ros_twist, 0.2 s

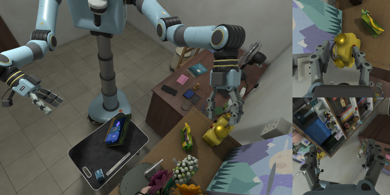R 686 -13 1331, 29 78 -56, -70 -23 -68, 104. L 744 557 1508, 71 17 -69, -49 -59 -65, 55. Camera 977 294 1898, -57 6 -82, -7 99 12

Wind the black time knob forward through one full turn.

right_twist: {linear: {x: 0.000, y: 0.000, z: 0.000}, angular: {x: 0.00, y: 0.00, z: 0.00}}
right_gripper: {position: 0.104}
left_twist: {linear: {x: -0.049, y: -0.060, z: -0.003}, angular: {x: 0.31, y: -0.28, z: -0.02}}
left_gripper: {position: 0.051}
